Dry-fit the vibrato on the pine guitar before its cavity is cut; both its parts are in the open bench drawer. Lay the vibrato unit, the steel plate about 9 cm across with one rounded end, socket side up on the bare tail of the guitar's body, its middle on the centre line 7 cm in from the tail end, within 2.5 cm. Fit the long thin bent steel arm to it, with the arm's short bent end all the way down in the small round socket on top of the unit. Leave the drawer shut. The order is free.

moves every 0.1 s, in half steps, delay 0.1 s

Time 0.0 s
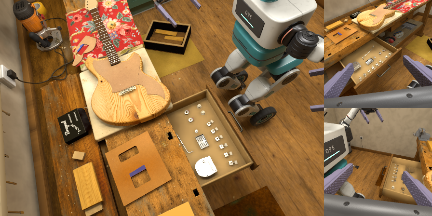C563 R506678450559537428421509440128e501702544 L602675343419556520525501597128e687694368

hold
L490512495500498498500
L475528487502496498496
L459548480502492496500
L446566473502488494493
L438574468504486492500
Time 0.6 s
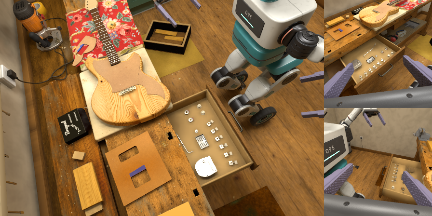C563 R506678450559537428421509440128e501702544 L595682340420558517521500598128e687695368

L436578466504486492497
L434578466502486492500
L432578466502486492497
L430578466501484490500
L428576466501482490497
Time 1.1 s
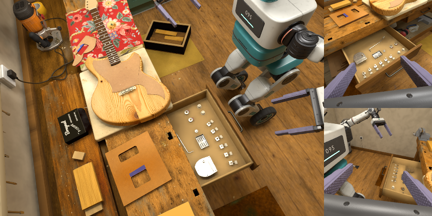C563 R506678450559537428421509440128e501702544 L577704331423564509508496600115e685693365

L428574466501482490500e471480458
L426574466501480490500e459482448
L424572464499480490500
L424570466497478490495
L424568466497478490500
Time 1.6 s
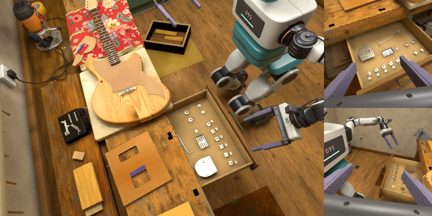C563 R506678450559537428421509440128e501702544 L557724322430571497491495599107e675687352

L422566466497478490497
L422568466499476490500
L422568466499476490500
L424570466497478490500
L428574468498480492500
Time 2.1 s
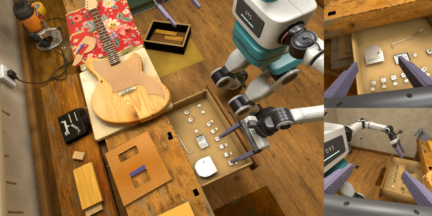C563 R506679450559537428421509440128e501702544 L536742314439577483471498596104e654688337

L438580474498486494500
L449584477
L461576482500496500500
L473558488
L485534491498498500500
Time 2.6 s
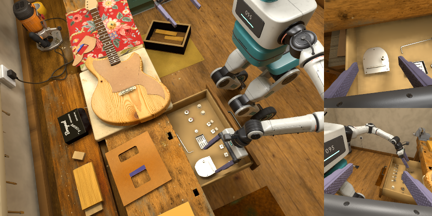C563 R506679450559537428421509440128e501702544 L522763308443579478463499593104e634696330

L494514496
hold
hold
L494518492
L487538485500498500500
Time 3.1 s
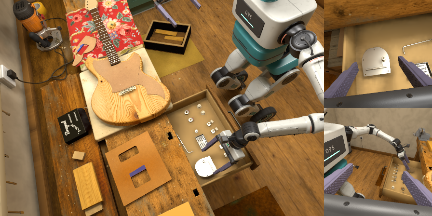C563 R506678450559537428421509440128e501702544 L520766308444579477462500593104e632698330

L487546485e476510497
L487544487500498500500
L489538489
L494536494
L498520498
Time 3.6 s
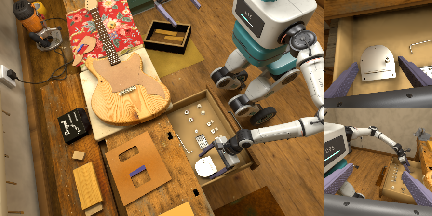C563 R506679450559537428421509440128e501702544 L517778304444580476461500592104e626701329

hold
hold
L502500500500500500460
L502500500500500500460
L500500500500500500460
hold
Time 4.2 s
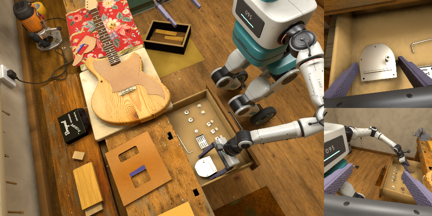C563 R506678450559537428421509440128e501702544 L517780304444579476461500592104e625702329

L498500500500500500460
L500500500500500500490
L500496500500500500490
L504476502500500500490
L508448506
L509420510
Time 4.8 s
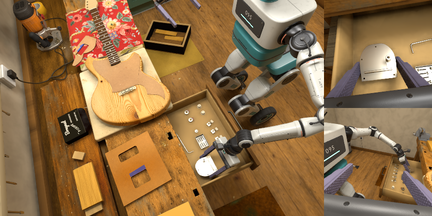C563 R506679449559537428421509440128e501702544 L517777304444580476461500592088e626701329

L507402516
L498396526
L488396537500502500500
L484398541
L482398541500502502500
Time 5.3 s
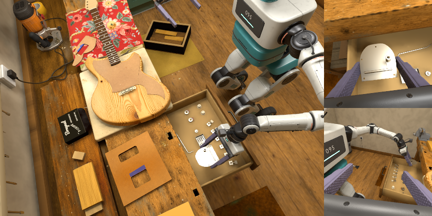C563 R506679450559537428421509439128e501702544 L517751311444580476462501592088e630696329

L482398541500502502500
L482400541e472480496
Re500498502 L480400543500502500500e464476496
L476402543500504500500
L465412546
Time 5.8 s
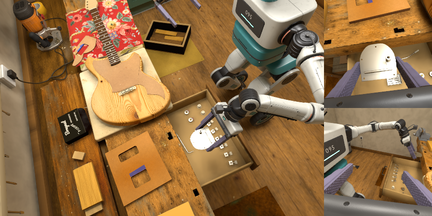C563 R506679450559537428421509439128e501702544 L513724323444580477463500593088e623691328

L447424549500502502500
L427446550500502502500
L413468549
L405484548500502500500
L402492546
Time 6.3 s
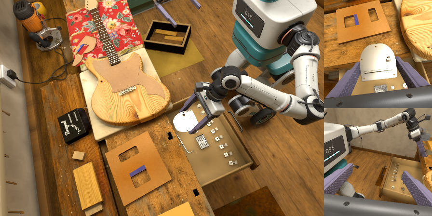C563 R506679450559537428421509440128e501702544 L495709336444580479465500594088e601686331

L402494546498502502500
L401494546498504504500
L401494546
L400496544500502502500
L400494544500502502500
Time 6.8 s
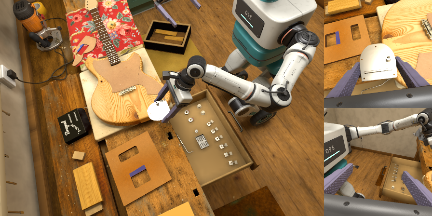C563 R506679450559537428421509440128e501702544 L468708349443580480467500595088e575683342

L402494544
L412496541498502502500
L422502535
L441516523
L459526516
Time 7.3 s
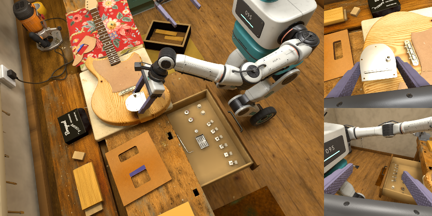C563 R506679450559537428421509440128e501702544 L444708360443580481469500595088e555678364

L476528507
L488522503
L496520500500502502500
L498518500500502502515
L500510498
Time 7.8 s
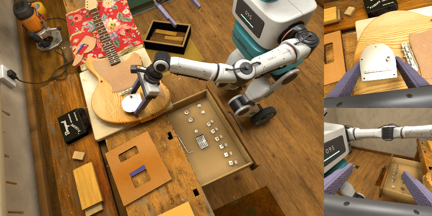C563 R506679450559537428421509440128e501702544 L440715362442579481469500595088e551681370

hold
hold
L502498500
L510482503
L520464507
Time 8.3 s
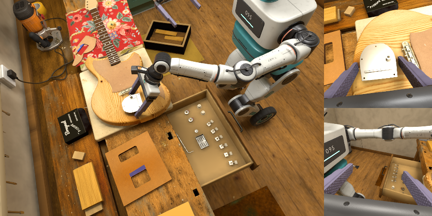C563 R506679450559537428421509440128e501702544 L440715362442579481469500595103e551681369

L529446508
L533440510
L529448510
L523460509
L512478503
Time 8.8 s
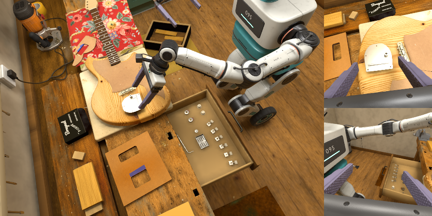C563 R506678450559537428421509439128e501702544 L447702365442579481469500595103e555676365

hold
hold
hold
L522506497500494498495
L548510491500486498487
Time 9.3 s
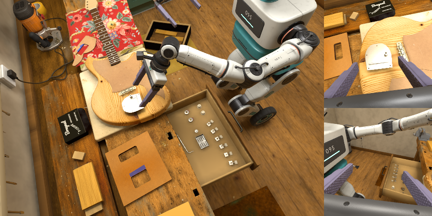C563 R506679450559537428421509439128e501702544 L449700365442579481469500595103e556675364

L571516484502480496500
L587520481502476494491
L597520480502474494500
L601522480502474494490
L603526478502472492500
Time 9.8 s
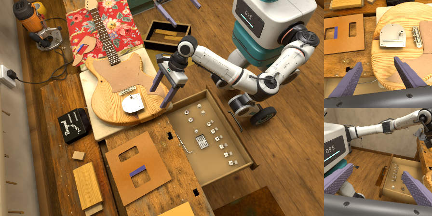C563 R506678450559537428421509439128e501702544 L471704360450581470450501587073e566677351

L599532480502472494491e546504463
L589548483502472496500e542512467
L577564485500470498495
L556584491498472500500
L532594496494476502497
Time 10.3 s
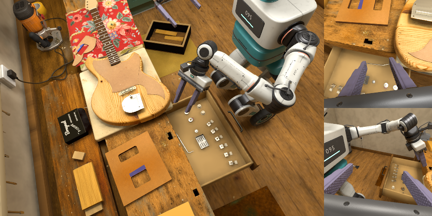C563 R506678450559537428421509439128e501702544 L494717355460582458429502571058e578682341

L512598499494480504500
L498598504494482506496
L492600504492484506500
L490600503492486506500
L484598497494488506500
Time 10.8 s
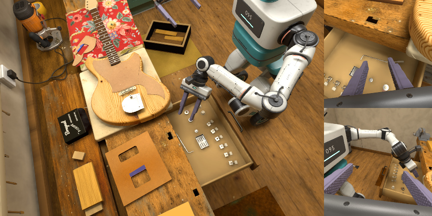C563 R506679450559537428421509440128e501702544 L496744356465577447418501557051e576694341

L479594489496490506500
L473586478496494504500
L468574470498498502497
L470556472
L479540479
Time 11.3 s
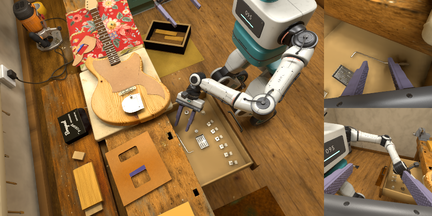C563 R506679450559537428421509440128e501702544 L489767350466574442414500551051e572706346

L489520491
Le498494500
hold
hold
hold
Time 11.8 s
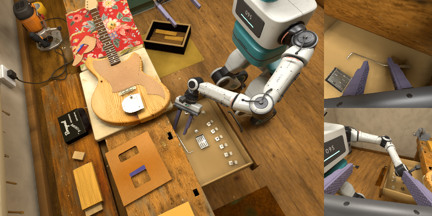C563 R506679450559537428421509440128e501702544 L487771349465574442414500551048e572707347

L500500498
hold
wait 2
L493514490502496498500
L485530479502492498500
L485536477502490500500
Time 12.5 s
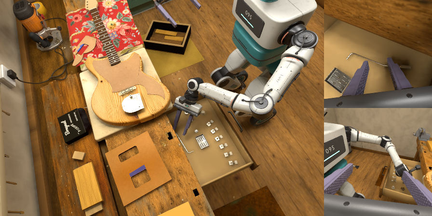C563 R506678450559537428421509440128e501702544 L486772348466574442414500550048e571708347

L487532483500492500497
L496522492500494500500
L506516502500492500492
L517508509498484502500
L523502515496478502493
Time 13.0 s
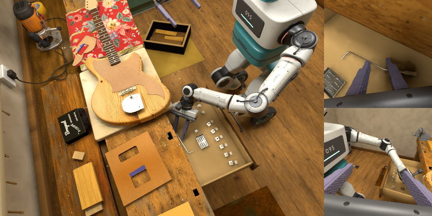C563 R506679450559537428421509440128e501702544 L484780344472575440410500543040e568711351

L529500518496474500500
L533500520496470500493
L533502522496470500500e475500525
L531500518496470500495e475490523
L527500508496472500500e477486521
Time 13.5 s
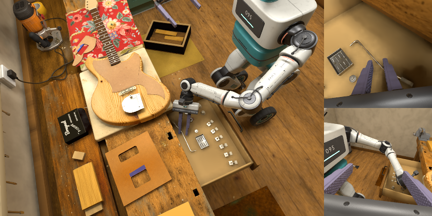C563 R506679450559537428421509440128e501702544 L492780349486572432402500520026e563713357

L518500495496474500497e477486521
L511500479498474500500e481492519
L504500470498476500500
L502504472498484500500
L501506484498490500500
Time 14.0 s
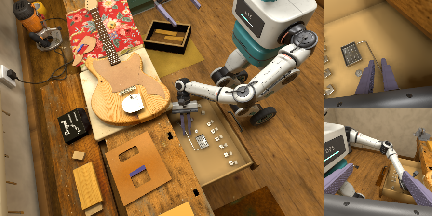C563 R506678450559537428421509440128e501702544 L496780346504570429400500495018e558711362

L501508488
hold
L502508494500500500482
hold
hold
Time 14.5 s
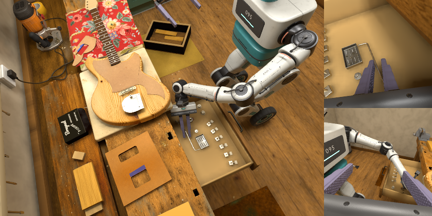C563 R506678450559537428421509440128e501702544 L496780344507570429401500490018e557711364

hold
hold
hold
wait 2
L506488500502508500500
L514466499500514500500
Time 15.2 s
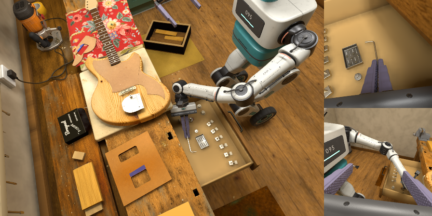C563 R506678450559537428421509440128e501702544 L496780344508569428401499489004e557711364

L520444497500516502500e529454448
L520438501502514502500e529446452
L522428501504512506500e535448452
L522418505507510512500e545450449
L515408509511510517500
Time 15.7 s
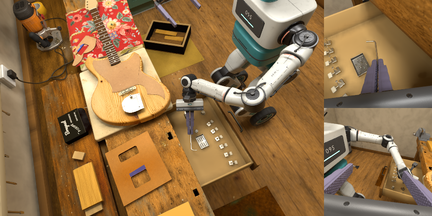C563 R506678450559537428421509439128e501702544 L501766344496570429400496503004e565701351

L505402514515510521500
L495404520519510525500
L486410527520512527500
L482412529520512527500
L482412529522510527500
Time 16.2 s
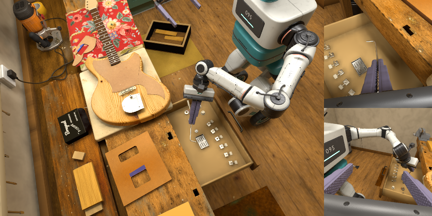C563 R506678450559537428421509439128e501702544 L502741349473577442404474511004e578690340

L480412527522512527500
L480412527522512527500e533476486
L480412529522512527500e531476488
L480410529520512527500e527480490
L482410529520512527500e525490490
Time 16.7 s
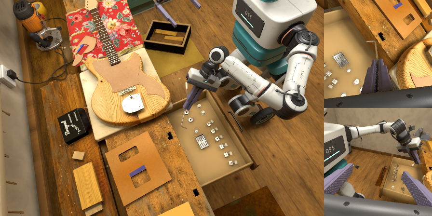C563 R506678450559537428421509439128e501702544 L497716357448577462415449513004e588683335

L482410529522512529500e520502493
L478414529522512529500e518504493
L474422528520512527500e514498495
L465436526518512529500
L455452525518512531500
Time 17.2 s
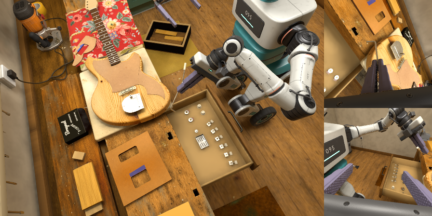C563 R506678450559537428421509440128e501702544 L491693365427566484432427509004e593682333

L445474521516512531500
L439488522516514531500
L435494522514514531500
L435494520514514531500
L435496522514512531500
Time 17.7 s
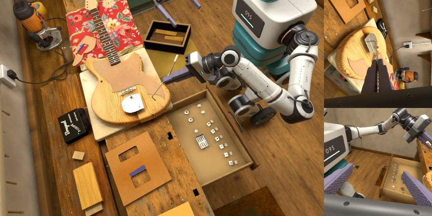C563 R506678450559537428421509440128e501702544 L476685371410544502456410503004e593690333

L437496522514512531500
L439494520514512531500
L443496517514512529500e483536511
L457512515509510523500e487534511
L473528512507508516500
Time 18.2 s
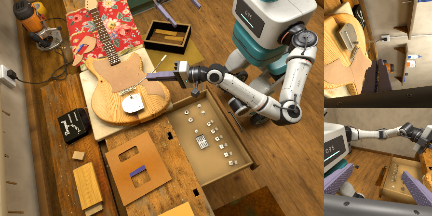C563 R506679450559537428421509440128e501702544 L459684376403516517483402494004e588701335

L486536505
L496536502
L500524500
hold
hold
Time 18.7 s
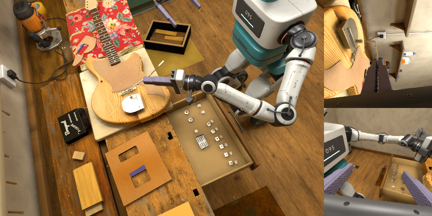C563 R506679450559537428421509440128e501702544 L456692378403509521489401492004e588708337

hold
L500504500498500500500
L500508500
L500510500496500500500
L502510500
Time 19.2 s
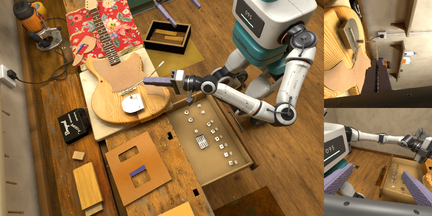C563 R506679450559537428421509440128e501702544 L456693378403509521489401493004e588709337

L502510500498500500500
L500510500
L500512500
L500512500
L500512500
